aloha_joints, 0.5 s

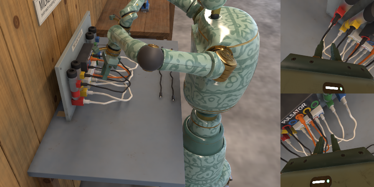R joints 122 25 -113 102 -117 90 -111, 525 -127 240, 34 -13 -93, -37 -93 0, 24. L joints 117 25 -109 96 -121 92 -118, 553 128 231, 34 11 -93, 33 -94 1, 25. Torso joints 351. Base. Camera 339 1166 983, 3 -77 -64, -100 -5 1
[2.039, 0.445, -1.908, 1.669, -2.112, 1.605, -2.061, 0.23, 2.138, 0.444, -1.980, 1.782, -2.046, 1.579, -1.930, 0.22, 0.351, 0.000, 0.000, 0.000]

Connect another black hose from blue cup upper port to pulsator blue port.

[2.085, 0.338, -1.880, 1.872, -2.126, 1.889, -1.433, 0.23, 2.293, 0.783, -2.110, 2.139, -2.126, 1.783, -1.576, 0.22, 0.351, 0.000, 0.000, 0.000]
